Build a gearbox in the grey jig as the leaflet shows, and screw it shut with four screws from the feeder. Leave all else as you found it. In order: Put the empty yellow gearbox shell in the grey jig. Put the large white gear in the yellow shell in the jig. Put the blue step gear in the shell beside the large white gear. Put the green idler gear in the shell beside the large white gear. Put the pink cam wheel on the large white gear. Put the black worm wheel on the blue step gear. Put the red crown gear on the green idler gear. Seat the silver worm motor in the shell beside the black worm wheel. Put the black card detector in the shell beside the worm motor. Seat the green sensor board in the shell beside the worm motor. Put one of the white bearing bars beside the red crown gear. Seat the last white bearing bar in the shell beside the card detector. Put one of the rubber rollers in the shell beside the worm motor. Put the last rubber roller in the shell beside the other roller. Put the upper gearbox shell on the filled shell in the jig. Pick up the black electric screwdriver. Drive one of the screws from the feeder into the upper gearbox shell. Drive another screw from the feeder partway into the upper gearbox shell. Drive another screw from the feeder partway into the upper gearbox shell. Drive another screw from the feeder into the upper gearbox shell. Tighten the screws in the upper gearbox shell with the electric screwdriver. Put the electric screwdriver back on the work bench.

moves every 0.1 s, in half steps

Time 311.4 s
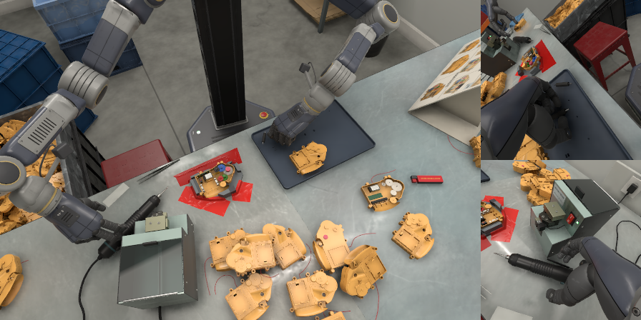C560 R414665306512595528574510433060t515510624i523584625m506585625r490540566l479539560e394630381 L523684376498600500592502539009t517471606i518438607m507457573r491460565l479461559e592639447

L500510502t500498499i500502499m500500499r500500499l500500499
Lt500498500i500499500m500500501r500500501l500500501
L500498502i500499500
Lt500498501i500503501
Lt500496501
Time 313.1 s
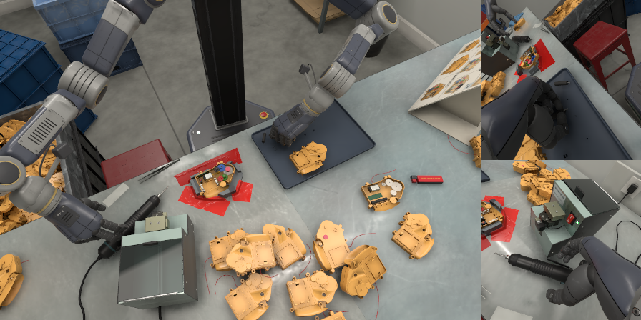C560 R414665306512595528574510433060t515510624i523584625m506585625r490540566l479539560e394630381 L523685376499600500592501539000t517465606i519445608m507457569r490459562l479460556e592639447

L500492502l500500499
L500484502
L498470500
L496460499500496500500
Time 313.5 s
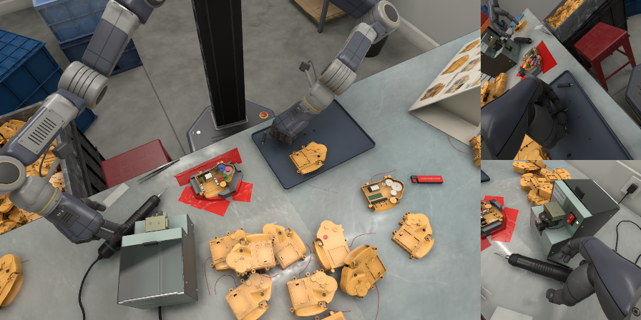C560 R414665306512595528574510433060t515510624i523584625m506585625r490540566l479539560e394630381 L523681375498600500592502539000t517465606i519445608m507457569r491459561l479460555e592638446

L485462491501486498500
L473472482501474496500e499480465
L463484474501468496500
L458494473501464496500
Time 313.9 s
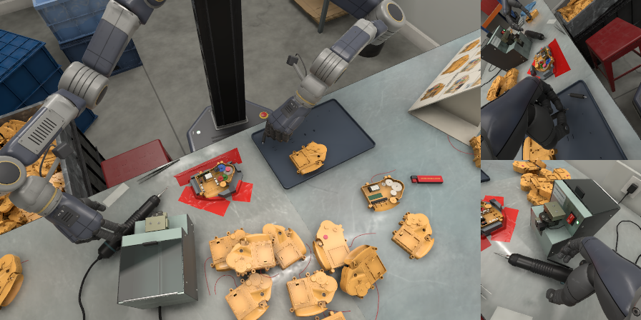C560 R414665306512595528574510433060t515510624i523584625m506585625r490540566l479539560e394630381 L517675372501600501584499554000t517465606i519445608m507457569r491459561l479460555e592634439

L458500472501462496500
L460502473503464497500
L460500473503464497500
L460500471503462495500
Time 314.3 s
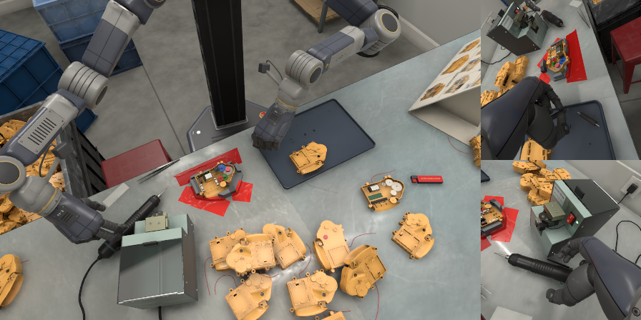C560 R414665306512595528574510433060t515510624i523584625m506585625r490540566l479539560e394630381 L508675365503600504566495575000t517465606i519445608m507457569r491459561l479460555e585635429

L458500473503462497500
L458500473503462497500
L460500473503462497500
L462500471503462497500e446490452
